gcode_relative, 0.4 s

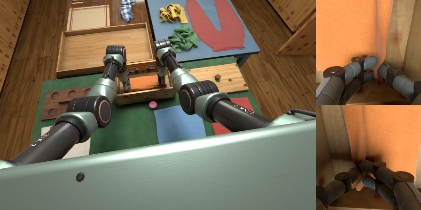R 577 -104 51, -11 0 -99, 99 1 -11, 1, tips 0 -20 145, 12 -3 145, -12 -2 145. L 575 96 50, -11 0 -99, -99 -1 11, 0, tips 0 21 144, 12 4 145, -12 4 145. Base. Camera 115 -9 769, 41 -6 -91, -15 -99 0

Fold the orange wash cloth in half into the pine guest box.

T1 G91 G1 X-1.6 Y-0.4 Z-2.2 A0.3 B0.3 C-0.3 S0.5
T2 G91 G1 X-2.1 Y-0.4 Z-2.4 A0.0 B0.0 C0.0 S0.0
